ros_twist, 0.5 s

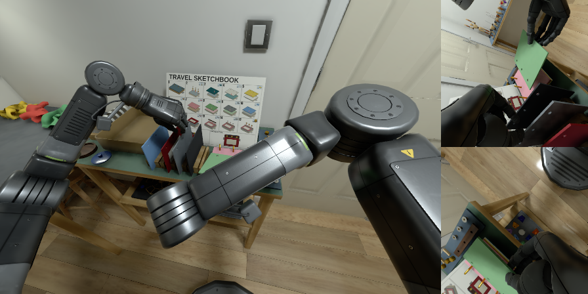R 421 14 908, 96 -16 -21, -24 -17 -96, 0, tips 15 39 124, 21 54 125, 4 51 125, -12 48 122, -28 50 109. L 560 179 966, 42 -5 -90, 12 99 0, 1, tips 15 -35 124, 16 -59 125, 7 -43 74, -10 -40 66, -21 -40 60. Base. Head 4 33. Camera 171 8 1260, 73 6 -68, 7 -100 -1

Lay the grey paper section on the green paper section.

right_twist: {linear: {x: 0.108, y: -0.016, z: 0.005}, angular: {x: 0.04, y: -0.19, z: 0.12}}
right_gripper: {position: 0.000}
right_thumb: {thumb_x: 0.000, thumb_y: 0.000, thumb_z: 0.000}
right_index: {index_x: 0.000, index_y: 0.000, index_z: 0.000}
right_middle: {middle_x: 0.000, middle_y: 0.000, middle_z: 0.000}
right_ring: {ring_x: 0.000, ring_y: 0.000, ring_z: 0.000}
right_little: {little_x: 0.000, little_y: 0.000, little_z: 0.000}
left_twist: {linear: {x: 0.000, y: -0.001, z: 0.000}, angular: {x: 0.00, y: 0.00, z: 0.00}}
left_gripper: {position: 0.001}
left_thumb: {thumb_x: 0.000, thumb_y: 0.000, thumb_z: 0.000}
left_index: {index_x: 0.000, index_y: 0.000, index_z: 0.000}
left_middle: {middle_x: 0.000, middle_y: 0.000, middle_z: 0.000}
left_ring: {ring_x: 0.000, ring_y: 0.000, ring_z: 0.000}
left_little: {little_x: 0.000, little_y: 0.000, little_z: 0.000}
cmd_vel: {linear: {x: 0.000, y: 0.000}, angular: {z: 0.000}}
head: {pan: 0.00, tilt: 0.00}
